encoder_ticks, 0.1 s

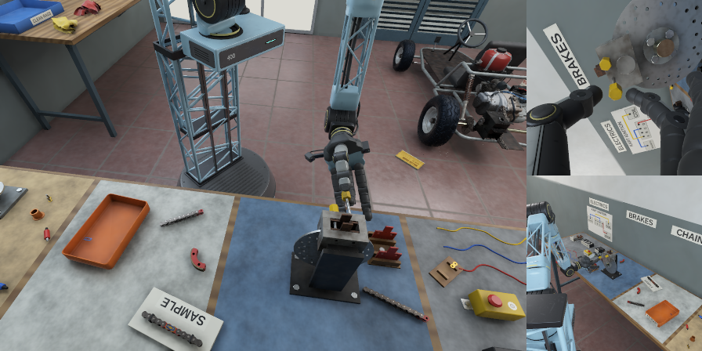R joints -8 57 -12 115 -123 77 23, 774 -240 204, 59 -81 0, 34 25 -91, 31, tips 0 -28 175, 30 101 174, 0 26 178, -30 101 174. Torso joints 588. Camera 891 -667 676, -45 51 -74, 72 69 3
1953,2694,1916,3359,645,2928,2315,31,0,-28,175,30,101,174,0,26,178,-30,101,174,588

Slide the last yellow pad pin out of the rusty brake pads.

1951,2695,1914,3360,646,2928,2308,37,0,-32,176,30,117,163,0,30,178,-30,117,163,588
